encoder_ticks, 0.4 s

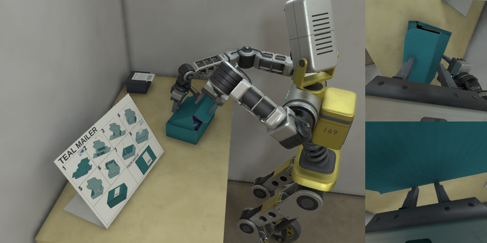R joints 93 1 -99 52 -93 76 51, 596 4 76, 25 1 -97, -3 100 0, 40. L joints 131 16 -121 116 -94 62 10, 441 42 156, 51 2 -86, 86 3 51, 60. Torso joints 382. Base. Camera 23 1106 960, 35 -71 -62, -90 -44 0
3109,2058,926,2642,986,2913,2628,40,3535,2232,671,3373,983,2748,2164,60,382,0,0,2048

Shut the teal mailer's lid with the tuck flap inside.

3107,2058,926,2645,989,2914,2628,40,3539,2217,650,3391,895,2742,2234,60,381,0,0,2048
